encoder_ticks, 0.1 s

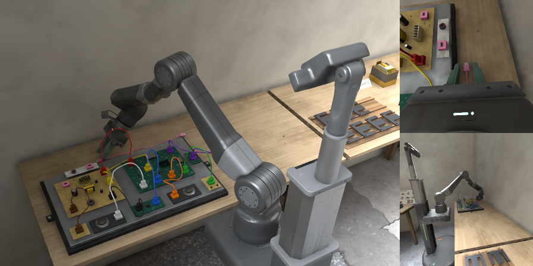R joints -19 61 61 51 55 -99, 649 307 39, 0 67 -74, 100 -1 -1, 30. Torso joints 444. Base. Camera -741 671 1206, 69 -39 -61, -48 -88 2
1834,2738,2738,2625,2674,917,30,444,0,0,2048

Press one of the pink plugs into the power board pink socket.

1834,2744,2738,2629,2666,908,30,444,0,0,2048
